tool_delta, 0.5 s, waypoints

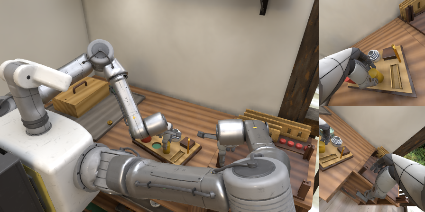R 229 690 667, 0 100 0, 41 0 91, 70, tips 12 8 134, 25 94 136, 6 94 135, -11 94 131. L 21 788 838, 0 100 3, -23 3 -97, 30, tips 14 -26 135, 26 -71 136, 7 -73 136, -11 -43 71. Base. Camera 866, -1 57 82, 100 2 0

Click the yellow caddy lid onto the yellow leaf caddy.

R500500500500500500501t500499500m500500500r500500500 L500501496500500500482t503472492i498512496m499512495r500499495 B500500500
